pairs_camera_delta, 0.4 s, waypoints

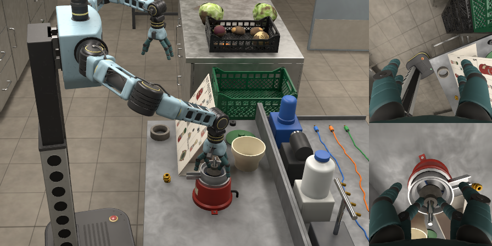R 109 170 1807, -2 84 55, -96 -18 24, 108, tips 18 -62 131, 19 62 131, -19 20 134, -19 -20 135. L -128 -331 2269, -2 83 55, 93 22 -29, 112, tips 19 66 131, 19 -66 131, -19 -66 131, -19 66 131. Base. Camera 1292, 2 -84 -55

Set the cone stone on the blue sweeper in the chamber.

R: position x=+0 y=-19 z=-9 rotation rx=+0.1 ry=-0.5 rz=+0.0 grip=+4 thumb thumb_x=+0 thumb_y=-4 thumb_z=+0 index index_x=+0 index_y=+4 index_z=+0 middle middle_x=+0 middle_y=+33 middle_z=-5 ring ring_x=+0 ring_y=-32 ring_z=-5 | L: position x=+0 y=+0 z=+0 rotation rx=+0.0 ry=+0.6 rz=+0.5 | base forward=+0 left=+0 turn_left=+0.0
